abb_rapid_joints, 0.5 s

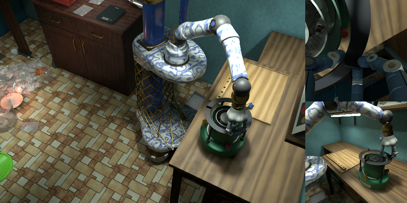R joints -6 47 -35 73 26 52 5, 662 -175 222, 23 -15 -96, 79 -55 28, 16, tips 0 -28 146, 8 7 144, -7 7 143. Torso joints 587. Base. Camera 1014 -939 1340, -51 40 -76, 62 78 0
MoveAbsJ [-5.9,46.9,-34.9,73.5,26.0,51.6,4.8], vmax, fine, tool0;
g_MoveTo 16.4;
Set_thumb [0.0,-28.2,146.4];
Set_index [8.1,6.8,143.6];
Set_middle [-6.9,6.9,143.5];
Set_torso [587.3];
Set_base [0.0,0.0,0.0];

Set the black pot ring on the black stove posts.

MoveAbsJ [-5.5,47.2,-34.7,72.6,26.0,52.4,4.8], vmax, fine, tool0;
g_MoveTo 20.3;
Set_thumb [0.0,-30.2,145.9];
Set_index [9.4,8.0,142.7];
Set_middle [-8.6,7.2,142.9];
